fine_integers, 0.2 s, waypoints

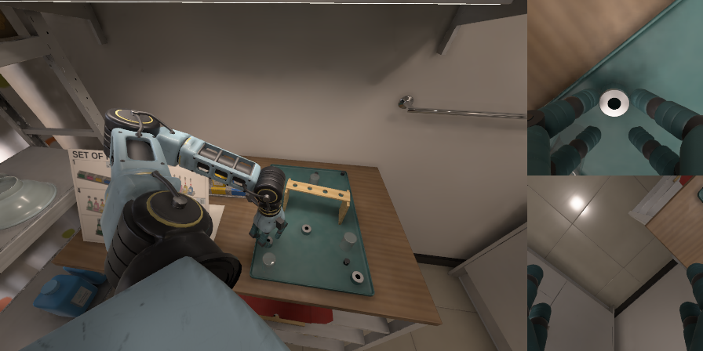R 536 -189 354, 0 0 -100, 0 100 0, 112, tips 19 -66 131, 19 66 131, -19 66 131, -19 -66 131. L 299 324 52, 0 0 -100, 99 13 0, 24, tips 18 20 131, 19 -20 131, -19 -20 131, -19 20 131. Base. Head 55 43. Camera 101 69 606, 42 60 -68, 82 -58 0
53616,-18873,35422,-2,-31396,18,11170,1857,-6588,13115,1857,6572,13120,-1857,6572,13120,-1857,-6572,13120,29864,32440,5194,-20669,-23658,28,2409,1850,1989,13107,1857,-2040,13094,-1857,-2001,13128,-1857,1993,13108,0,0,0,9569,7511

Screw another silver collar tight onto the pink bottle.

53618,-18858,35421,-3,-31397,34,11170,1857,-6583,13117,1857,6567,13123,-1857,6567,13123,-1857,-6567,13123,29824,32485,4821,-23122,-21264,36,2382,1829,2064,13113,1857,-2093,13115,-1857,-2077,13043,-1857,1989,13113,-1,5,3,9576,7509
